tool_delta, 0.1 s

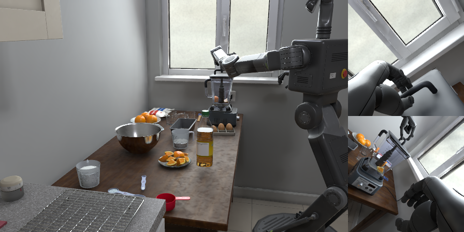R 712 356 2042, -30 89 35, -79 -44 43, 31, tips 15 23 124, 21 70 126, 4 70 125, -13 71 121, -27 72 109. L 325 270 2151, 12 90 43, -21 44 -87, 7, tips 15 -36 124, 24 -58 125, 7 -58 125, -10 -43 56, -22 -42 51. Base. Camera 653, 0 26 96, 100 1 0

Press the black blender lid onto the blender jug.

R500500500500500500499t500500500i500500500r500499500l500500500 L501501502500500500493t500484494i499506498m499510495r500500500l500500500 B500500500
